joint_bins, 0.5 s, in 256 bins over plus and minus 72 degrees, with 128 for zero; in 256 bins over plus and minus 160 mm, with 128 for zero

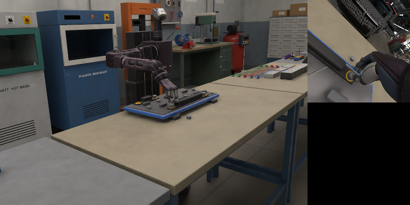R joints 96 87 -101 104 75 -50 23, 468 -408 84, 0 0 -100, 100 0 0, 10, tips 12 27 105, 20 50 105, 5 51 105, -9 34 55, -18 33 50. Torso joints 628. Base. Camera 1349 -1557 468, -63 73 -26, 76 65 -3

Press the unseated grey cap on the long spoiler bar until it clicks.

127 128 127 128 127 130 129 0 128 134 128 128 122 129 128 123 128 128 128 128 128 128 128 128 128 128 128
